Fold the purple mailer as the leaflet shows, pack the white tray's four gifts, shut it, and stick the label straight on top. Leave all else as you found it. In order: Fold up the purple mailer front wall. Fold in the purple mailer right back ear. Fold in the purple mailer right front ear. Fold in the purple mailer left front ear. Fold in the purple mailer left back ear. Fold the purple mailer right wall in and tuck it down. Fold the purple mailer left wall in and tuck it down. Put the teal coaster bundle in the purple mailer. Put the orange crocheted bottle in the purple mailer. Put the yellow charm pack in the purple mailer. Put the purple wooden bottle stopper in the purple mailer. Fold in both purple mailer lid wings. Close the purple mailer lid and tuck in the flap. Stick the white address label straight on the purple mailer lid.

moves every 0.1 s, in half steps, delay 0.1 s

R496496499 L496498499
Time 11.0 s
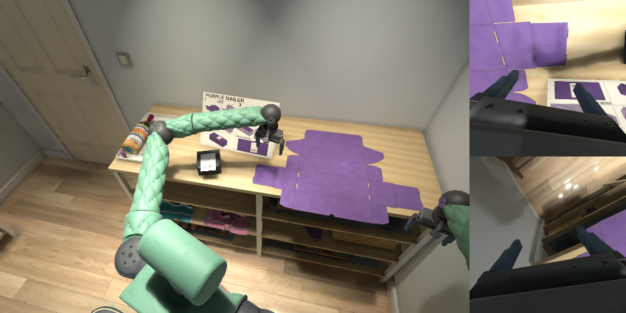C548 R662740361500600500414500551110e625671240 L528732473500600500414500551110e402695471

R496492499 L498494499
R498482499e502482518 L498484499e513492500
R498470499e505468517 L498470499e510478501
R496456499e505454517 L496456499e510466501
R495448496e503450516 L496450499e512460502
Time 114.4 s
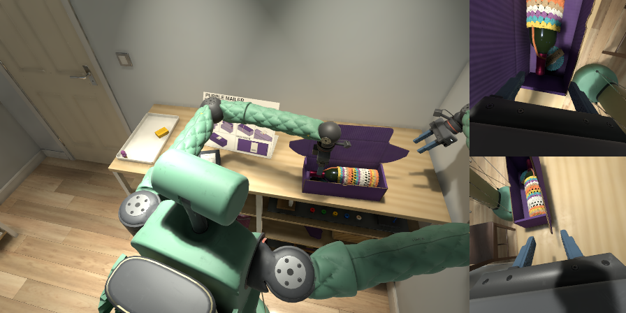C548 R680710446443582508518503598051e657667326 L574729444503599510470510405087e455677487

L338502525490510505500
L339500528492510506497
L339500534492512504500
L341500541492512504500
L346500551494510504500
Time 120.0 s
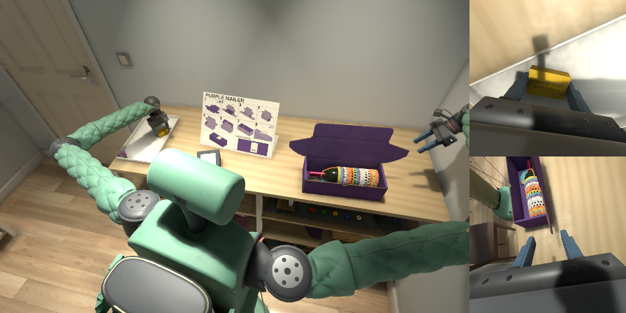C548 R680710446443582508518503598051e657667326 L373765550500600500424500435070e307689443

hold
hold
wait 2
L499490497
L499476497
L501458498
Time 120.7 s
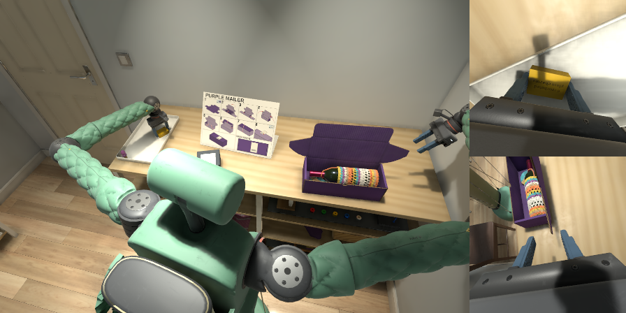C548 R680710446443582508518503598051e657667326 L373763550500600501424500435069e307689442

L501444498
L501434498
L501430498
L501444498
L501468498
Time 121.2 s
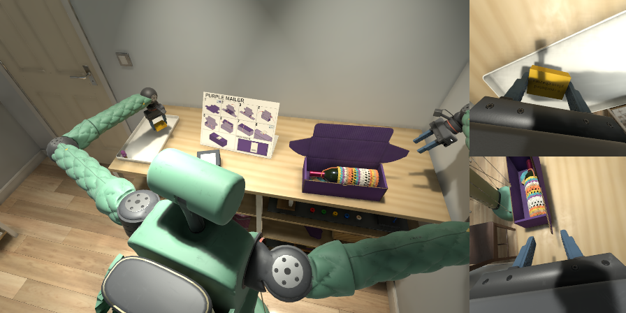C548 R680710446443582508518503598051e657667326 L373748550500600501424500435069e306686442

hold
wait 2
L499496497
hold
L496496499
hold
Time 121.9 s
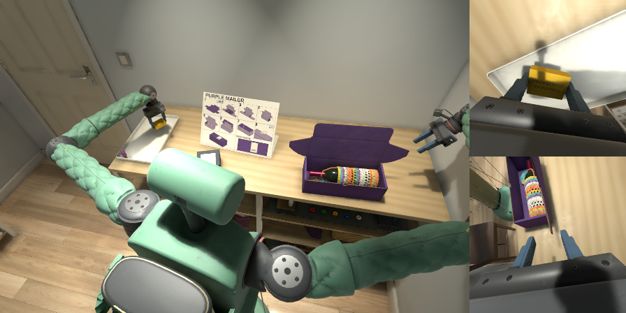C548 R680710446443582508518503598051e657667326 L373747550500600501424500435069e306686441

hold
hold
L531448484500504500500
L565408468498510499500
L597420443500520500500e518488526
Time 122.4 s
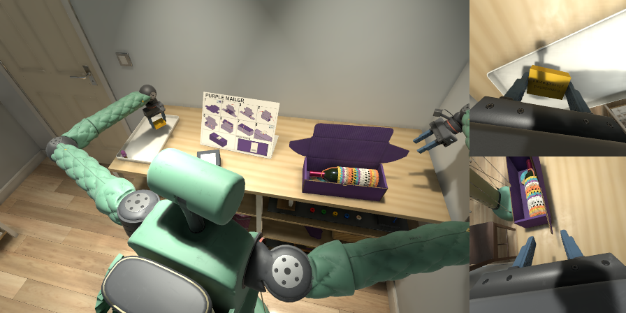C548 R680710446443582508518503598051e657667326 L377741548500600500422500437069e307685442

L617462423500530500500e520492526
L624490415499536502500e523498530
L627498411498538499500
L624500415498534499500
L627498411498532499500
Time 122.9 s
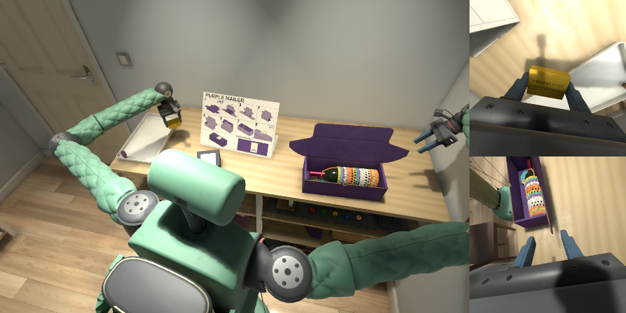C548 R680710446443582508518503598051e657668327 L407734529500600500408500461069e311684448

L626498413500526500500
L629498412501522498500e558502559
L630498415499518497500e568502565
L627498418498516499500e579502571
L627500418498514499500e588502574
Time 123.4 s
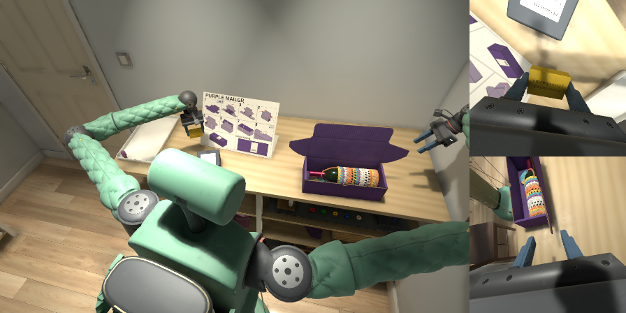C548 R680710446443582508518503598051e657667326 L440734507500600500402500481069e325685461

L629498417498514499500
L627494418501514498500
L624496419501514498500
L626498415499514497500
L625498417498512499500e634506565
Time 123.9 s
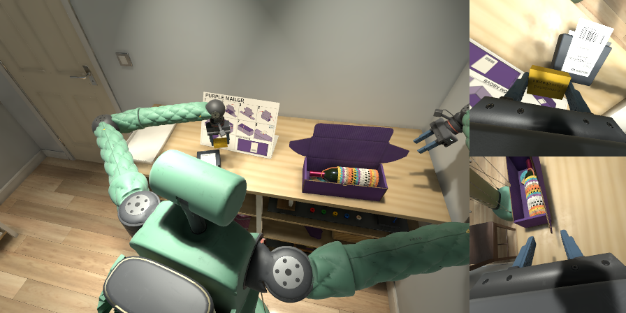C548 R680710446443582508518503598051e657668326 L478734483500600500400500495069e352686479

L625498417500512500500e642500559
L624498419500514500500e647500552
L624500419499514497500e648510542
L629496418499514497500e659506536
L628494427501512498500
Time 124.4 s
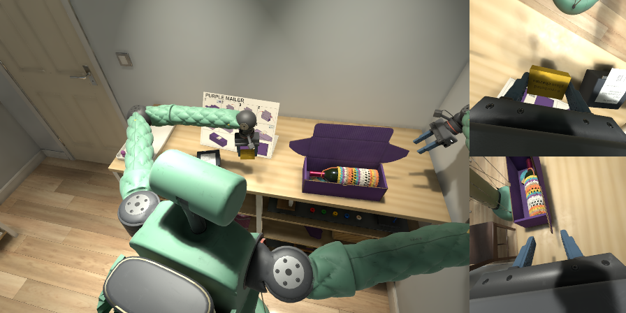C548 R680710446443582508518503598051e657667326 L508734464500600500400500506069e389685492

L631500430500510500500
L638494441501508498500
L638496447501508498500
L638498453501506498500
L643496457499504497500
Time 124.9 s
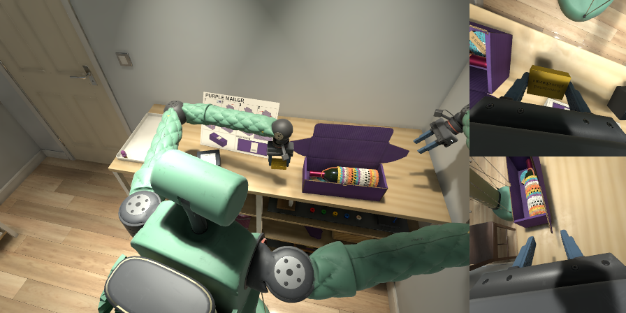C548 R680710446443582508518503598051e657668326 L544734448499600500401499514069e431685492

L644496460499504497500e656500466
L638500464501506498500
L614522471
L582550478501502498500
L541570491
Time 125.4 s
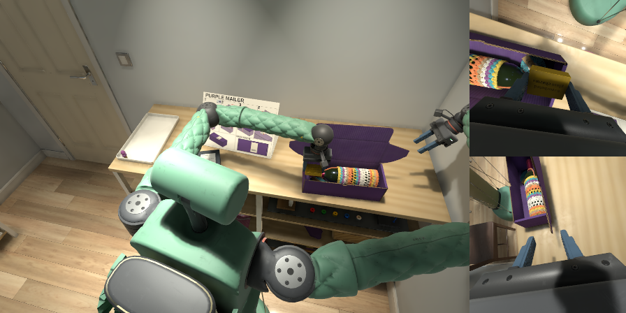C548 R680710446443582508518503598051e657667326 L581740438499600500402499518069e463687484

L511580500
L494580504
L496568501
L498550499
L498536499
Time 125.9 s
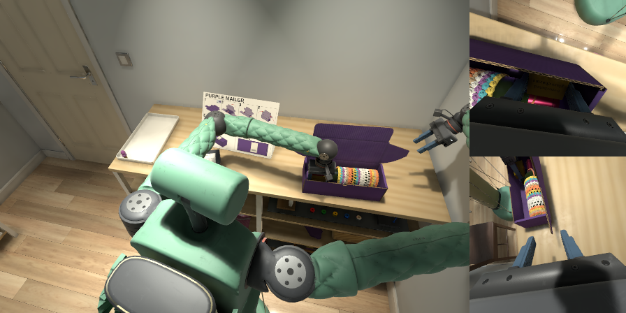C548 R680710446443582508518503598051e657667326 L583757438500600500402500518069e464697483

L498518506
L499504510500500500508
hold
hold
hold
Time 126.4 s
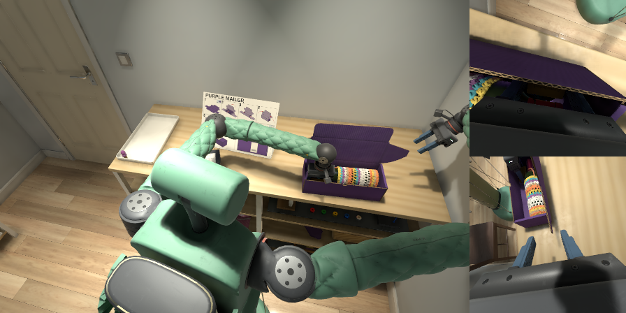C548 R680710446443582508518503598051e657667326 L583761439500600500402500518077e464698483

hold
hold
L498472499
L497442501
L497408501
L496392499
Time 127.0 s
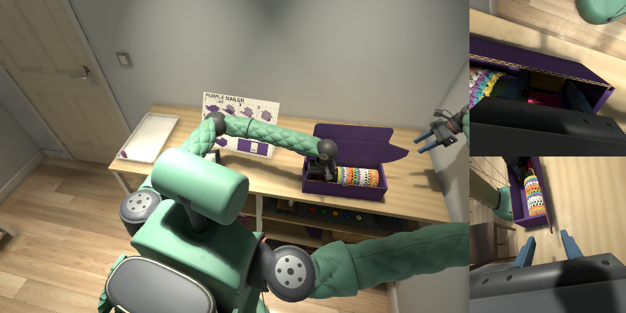C548 R680710446443582508518503598051e657667326 L583751440500600500402500518077e464693483

L487382500
L468386506500496500497
L421428519500488500500
L375468530500482500500
L349494536500480500497
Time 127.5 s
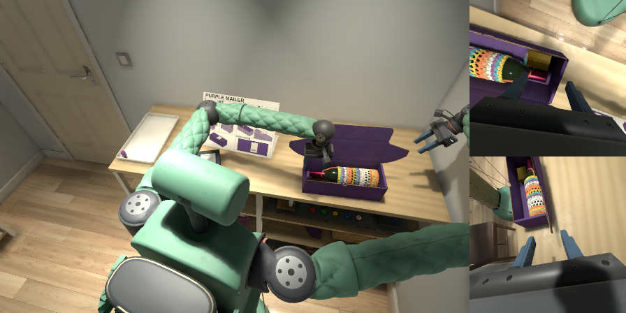C548 R680710446443582508518503598051e657667326 L568730443500600500401500511074e449682489

L347498537499480502500
L345500536499480502497
L345498536499480502500
L349498537499482502497
L348500539499484502500
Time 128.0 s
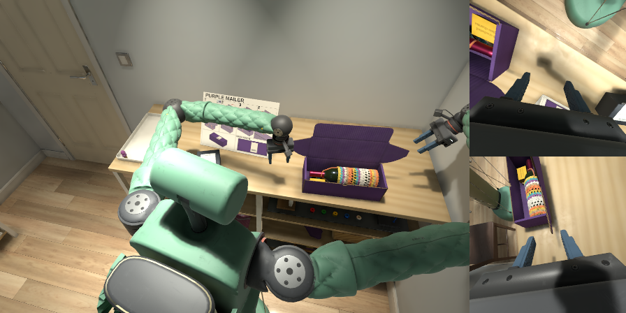C548 R680710446443582508518503598051e657667326 L529729453500600500400500494065e410683494

L345502542500486500497e338506485
L346500545500488500500
L350498544499490502497
L351498543499492502500
L350500544499492502497e342504442
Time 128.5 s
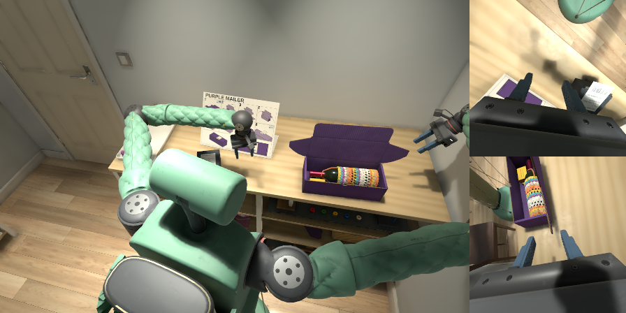C548 R680710446443582508518503598051e657667326 L490729464500600500401500484059e365684485

L351500543499490502500e350498432
L349498544499490502497e354498420
L350498544500490500500e364506411
L350498544500492500497e368502404
L350500546500492500500e379498398
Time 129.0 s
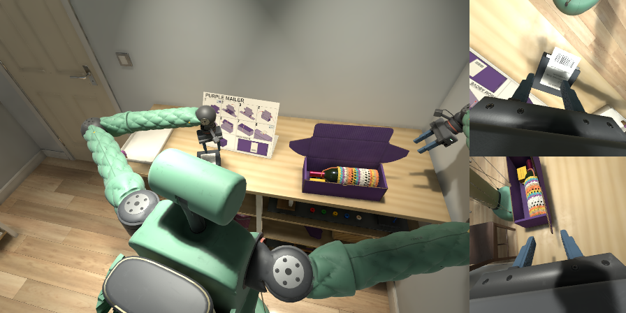C548 R680710446443582508518503598051e657667326 L451730476500600500403500476050e325683462

L353498543499490502497
L351498543499490502500
L348500539500490500497
L349500537502488501500
L345500536502486501500
